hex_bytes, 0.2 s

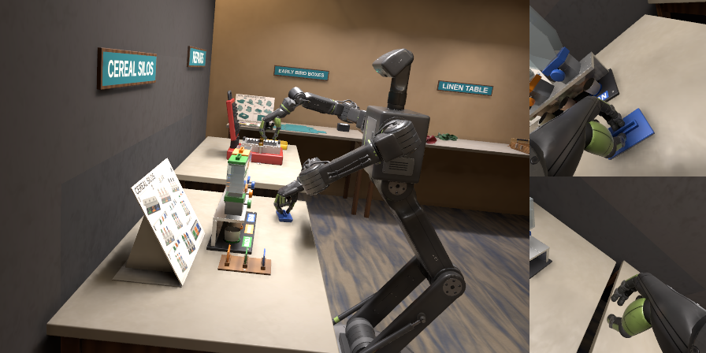R 54 311 2169, 1 100 0, -100 1 8, 22, tips 15 28 124, 24 65 125, 6 66 125, -10 40 66, -22 39 60. L 143 570 1904, 1 100 2, 100 -1 9, 10, tips 15 -36 123, 23 -61 125, 6 -62 124, -10 -40 64, -21 -39 58. Base. Camera 605, 2 22 97, 99 -10 0

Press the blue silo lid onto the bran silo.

8017FB7FD800800800C4C8008008008008008008008008008008008008008008007FD80A83F800800800CB47F08B08378107B381D8007C38298008008357F9800836800800800
